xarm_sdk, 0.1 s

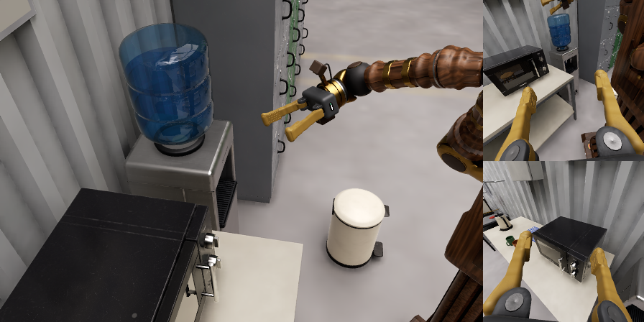R 410 -484 1404, 96 -18 -22, -25 -91 -33, 100. L 364 75 1259, -2 -99 -17, -99 0 12, 100. Camera 885 12 1945, -44 -58 -68, -78 63 -3
right.set_servo_cartesian([410.0, -484.0, 1404.3, -124.4, -66.7, -68.5])
right.set_gripper_position(850)
left.set_servo_cartesian([363.6, 75.0, 1259.2, 145.3, -78.2, -56.0])
left.set_gripper_position(850)

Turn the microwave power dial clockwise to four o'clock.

right.set_servo_cartesian([436.0, -490.9, 1352.8, -127.7, -70.4, -71.5])
left.set_servo_cartesian([364.2, 74.9, 1259.0, 145.4, -78.2, -56.0])
